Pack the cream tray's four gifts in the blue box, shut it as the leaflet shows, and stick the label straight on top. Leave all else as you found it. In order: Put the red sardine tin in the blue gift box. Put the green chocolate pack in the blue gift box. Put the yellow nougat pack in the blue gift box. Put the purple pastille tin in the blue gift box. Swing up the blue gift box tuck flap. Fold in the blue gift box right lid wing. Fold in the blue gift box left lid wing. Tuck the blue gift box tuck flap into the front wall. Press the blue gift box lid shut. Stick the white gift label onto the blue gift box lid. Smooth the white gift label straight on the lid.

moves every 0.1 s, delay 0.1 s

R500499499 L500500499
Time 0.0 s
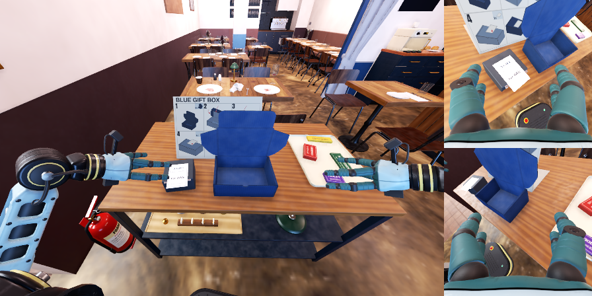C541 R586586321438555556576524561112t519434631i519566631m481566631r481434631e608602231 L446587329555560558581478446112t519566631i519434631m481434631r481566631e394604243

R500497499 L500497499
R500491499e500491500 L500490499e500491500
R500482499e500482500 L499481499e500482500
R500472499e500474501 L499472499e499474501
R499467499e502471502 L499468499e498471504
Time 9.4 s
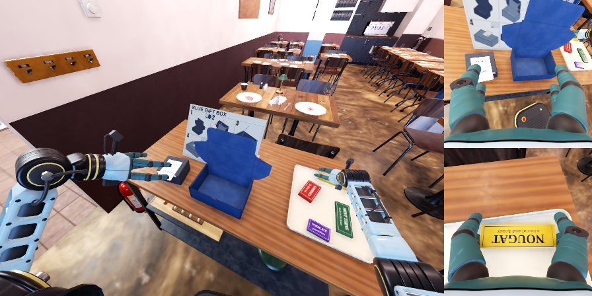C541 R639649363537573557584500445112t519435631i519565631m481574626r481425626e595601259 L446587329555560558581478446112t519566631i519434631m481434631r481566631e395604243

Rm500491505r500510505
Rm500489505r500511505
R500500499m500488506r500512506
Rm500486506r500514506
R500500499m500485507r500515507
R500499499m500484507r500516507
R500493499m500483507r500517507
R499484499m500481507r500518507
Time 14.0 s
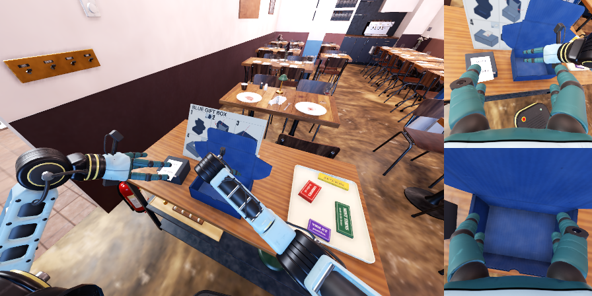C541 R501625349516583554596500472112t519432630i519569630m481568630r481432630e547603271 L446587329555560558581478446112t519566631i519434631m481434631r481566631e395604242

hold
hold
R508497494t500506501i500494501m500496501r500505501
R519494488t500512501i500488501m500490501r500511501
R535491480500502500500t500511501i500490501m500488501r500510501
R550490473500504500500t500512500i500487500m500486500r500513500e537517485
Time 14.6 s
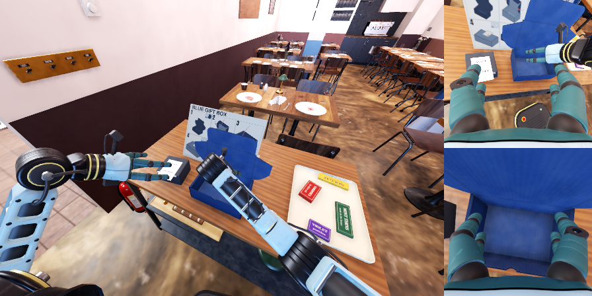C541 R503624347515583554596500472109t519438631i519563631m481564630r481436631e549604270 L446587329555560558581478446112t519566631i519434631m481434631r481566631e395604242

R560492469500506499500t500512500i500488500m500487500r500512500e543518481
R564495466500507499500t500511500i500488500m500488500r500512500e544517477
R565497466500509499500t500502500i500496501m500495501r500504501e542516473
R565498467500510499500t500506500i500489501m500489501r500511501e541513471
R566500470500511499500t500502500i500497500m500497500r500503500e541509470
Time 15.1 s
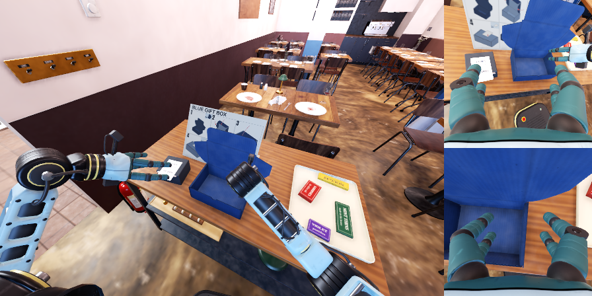C541 R526621335519582553594501465077t519454631i519547631m481547631r481452631e566612261 L446587329555560558581478446112t519566631i519434631m481434631r481566631e395604243

R568502475500511499500t500506500i500491500m500491500r500509500
R570505484500512498500t500500499i500501499m500502499r500499499
R571507494500513498500t500499500
R570511506500513498500m500504500e529495483
R568514516500514499500e524493490
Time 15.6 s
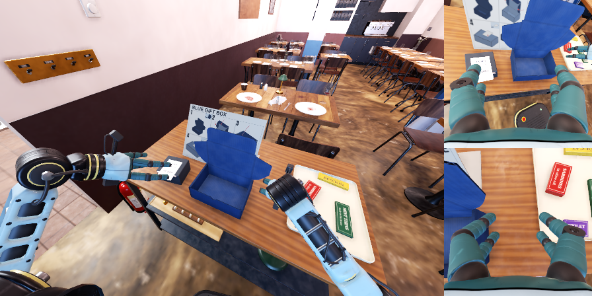C541 R555622326528582550587501450069t519457631i519542631m481542631r481457631e583615248 L446587329555560558581478446112t519566631i519434631m481434631r481566631e395604243

R566516523500514499500e519492498
R564516528501514499500e513492503
R563516530501513499500e510491508
R560516529501512499500e508491510
R550513524501510499500
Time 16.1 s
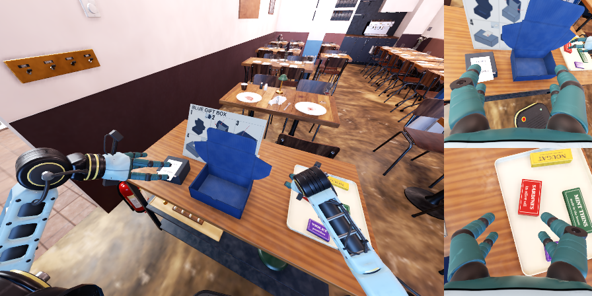C541 R586630337539582543574500433072t519456631i519544631m481544631r481456631e591611247 L446587329555560558581478446112t519566631i519434631m481434631r481566631e395604243

R536509517501508499500
R521504509
hold
R503500500
hold
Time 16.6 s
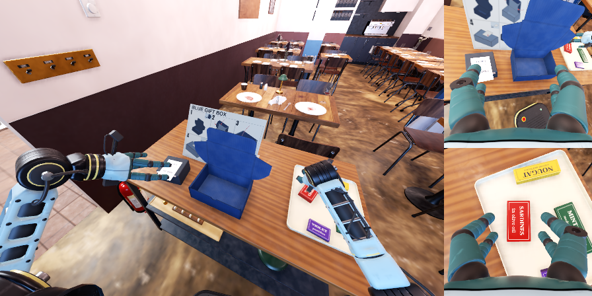C541 R598633343543581539568500426072t519456631i519544631m481544631r481456631e592609250 L446587329555560558581478446112t519566631i519434631m481434631r481566631e395604242

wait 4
R499499499
hold
hold
hold
R503505502
R506511504
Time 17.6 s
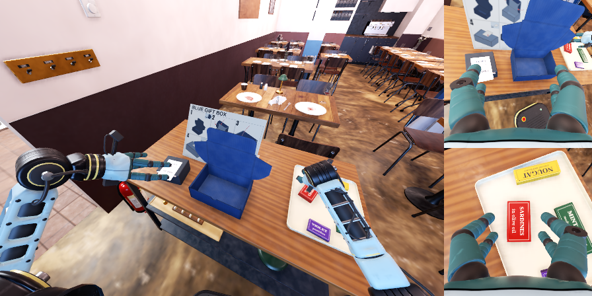C541 R598633343543581540568500427072t519456631i519544631m481544631r481456631e592609250 L446587329555560558581478446112t519566631i519434631m481434631r481566631e395604243

R511521509
R514528511
R514531511
R512529509
R508522505
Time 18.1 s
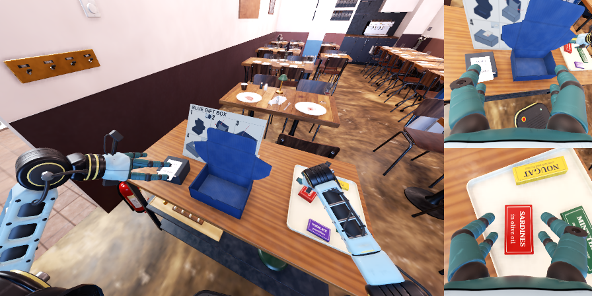C541 R603643347543581539568499426072t519456631i519544631m481544631r481456631e590609251 L446587329555560558581478446112t519566631i519434631m481434631r481566631e395604242

R504514502
R502507500
hold
hold
hold
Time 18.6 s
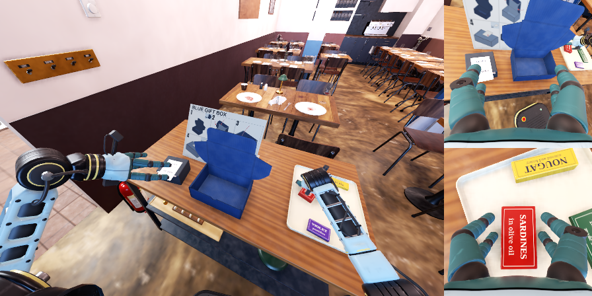C541 R605648349543581540568500426072t519456631i519544631m481544631r481456631e590610251 L446587329555560558581478446112t519566631i519434631m481434631r481566631e395604243

R500501499t500506500i500495500m500494500r500506500
Rt500511500m500489500
R500500499t500505500i500495500
Rt500505500i500495500m500495500r500506500
Ri500495500m500495500r500505500
Ri500495500m500501500r500505500
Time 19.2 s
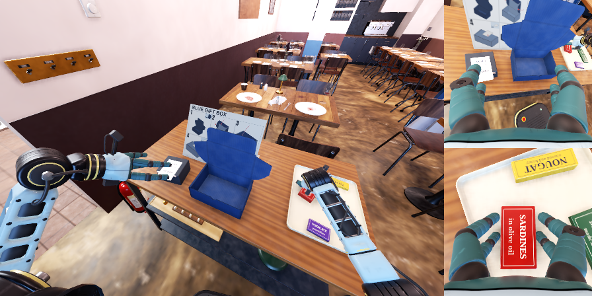C541 R604648349543581539568500427059t519464631i519539631m481538631r481461631e590610251 L446587329555560558581478446112t519566631i519434631m481434631r481566631e395604243

Rt500502500i500497500m500496500
Rt500505499i500492499m500490499r500509499e504498500
R501494499t500509498i500487498m500483498r500515498
R501488499t500499500i500500501m500496500r500503500
R500482500i500504501m500497500r500503501
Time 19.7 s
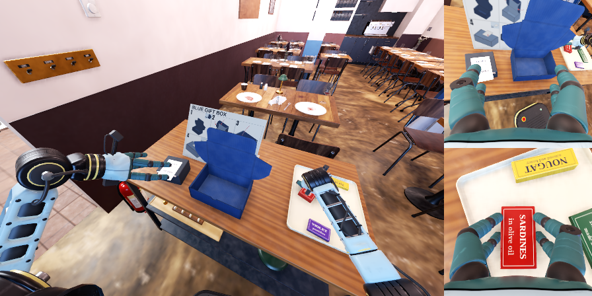C541 R604647349543581539568500426043t519471630i519529630m481536631r481464631e591609251 L446587329555560558581478446112t519566631i519434631m481434631r481566631e395604243

R500481499m500496500
R500486499r500505500
Rr500506500
Ri500501500m500495500
Rm500494499r500507499
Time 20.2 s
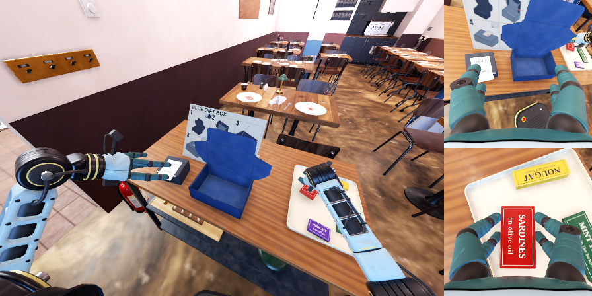C541 R605642349543581540568500427050t519467631i519533631m481536631r481463632e591608252 L446587329555560558581478446112t519566631i519434631m481434631r481566631e394604243

Rm500493499r500507499
R500497499r500508499
R499490499m500492499
R497481498501499500500r500508499
R486471491500496500500m500491499r500509499
R473466483500492500500
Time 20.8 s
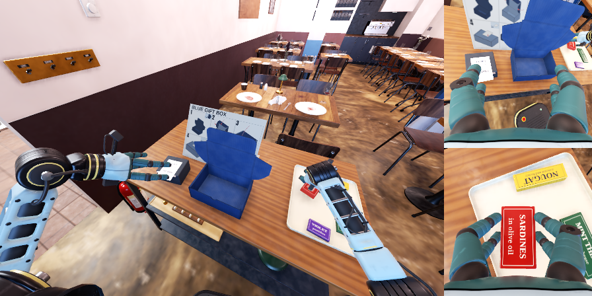C541 R604638348543581540568500427050t519467631i519533631m481536631r481464631e592608252 L446587329555560558581478446112t519566631i519434631m481434631r481566631e394604242

R458469475500489500500m500490499e504503488
R449476470500486500500r500510499
R443483466499485500500m500489498r500510498
R441486465499484501500r500511498
R440487466499484501500m500489498
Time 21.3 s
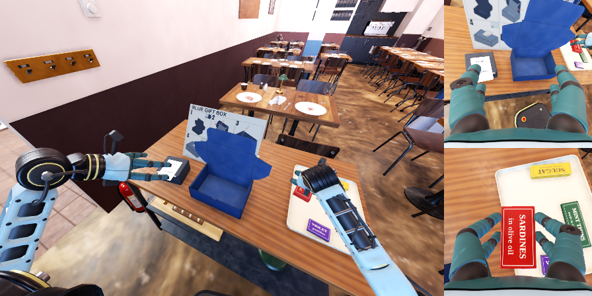C541 R584627338535580548580500441050t519467631i519533631m481536631r481464631e593610246 L446587329555560558581478446112t519566631i519434631m481434631r481566631e395604242

R439487468499484501500m500488498r500512498e492507495
R436488473498484501500e489505503
R434489479498484500500r500512498
R433492490499485500500m500487498r500513498
R432494501499486501500
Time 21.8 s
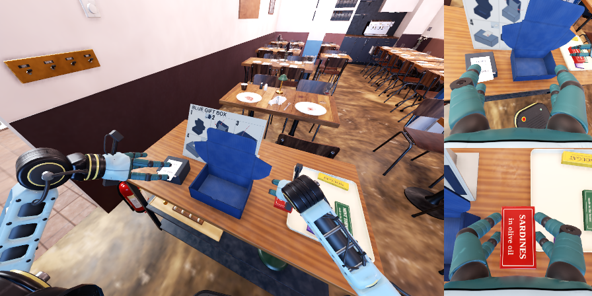C541 R557622326523581554592499461050t519467631i519533631m481536631r481464631e589613245 L446587329555560558581478446112t519566631i519434631m481434631r481566631e394604243

R432498512499488501500m500486498e464501530
R434500520500489501500r500514498e462496533
R435501526500490501500m500485498e461493533
R436501529500490501500r500515498e459490531
R437502529500490501500e458487529
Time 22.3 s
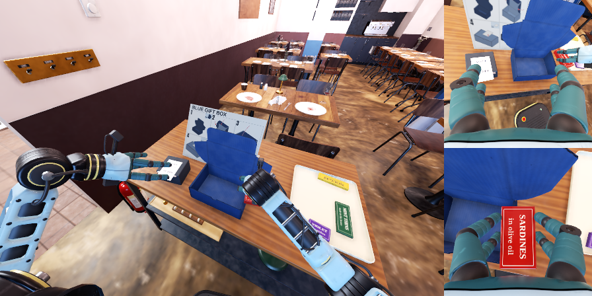C541 R529622333514582556597499477050t519467631i519533631m481536631r481464631e574613257 L446587329555560558581478446112t519566631i519434631m481434631r481566631e395604243

R438503529500491501500m500484498e459485526
R443511527501492501500r500516498e462486520
R450521524501493501500e468489513
R465533517501494501500m500483498e479496504
R479541510r500517497e488502497
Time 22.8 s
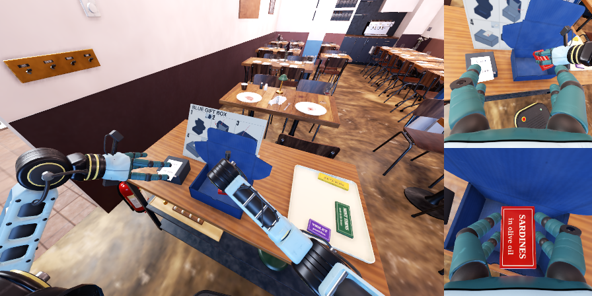C541 R504627346508582557599499488050t519467631i519533631m481535631r481464631e556607267 L446587329555560558581478446112t519566631i519434631m481434631r481566631e395604242

R491546505m500483497e496506492
R496546502r500518497e498506491
R499538500m500482497
R500527500r500519497
R501515499
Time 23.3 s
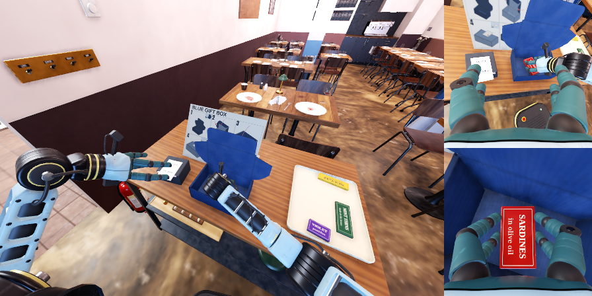C541 R500645348506582557600499490050t519467631i519533631m481535631r481464631e553608266 L446587329555560558581478446112t519566631i519434631m481434631r481566631e395604242

R501506499m500481496
Rr500520496
hold
Rr500521496
Rm500480496
hold
Rr500522496
Rm500480495
Rm500479495r500522495
Rr500523495
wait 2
R501499498t500488500i500513500m500491499r500511499
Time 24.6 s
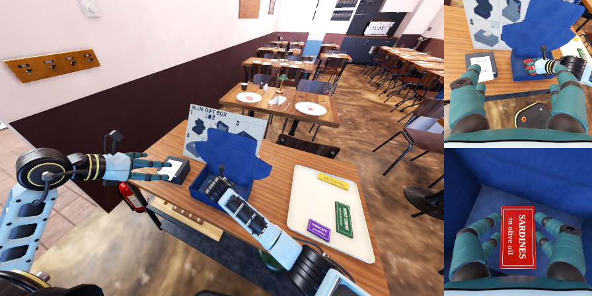C541 R500648348506582557600500491050t519467631i519533631m481535631r481465631e553609265 L446587329555560558581478446112t519566631i519434631m481434631r481566631e395604242

R501500498t500487500m500494499r500508499
Rm500496500r500506500
R501499499m500497500r500504500
Rm500499500r500502500
Rm500500499r500500499
Ri500501500m500502500r500498500
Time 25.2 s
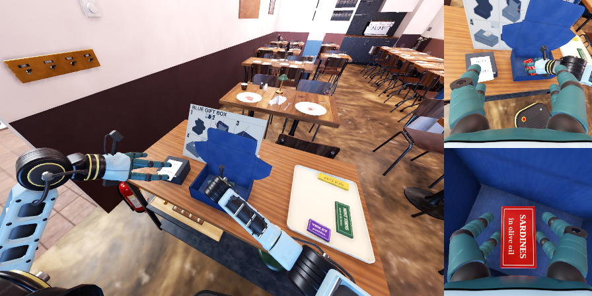C541 R500648348506582557600500491076t519454631i519546631m481537631r481464632e553609265 L446587329555560558581478446112t519566631i519434631m481434631r481566631e395604242

Rm500503500r500496500
Rm500504500r500495500
R501498499t500505500i500496500m500500499r500499500
R503491498m500499500r500499500
R505481496t500505500i500495500m500499500
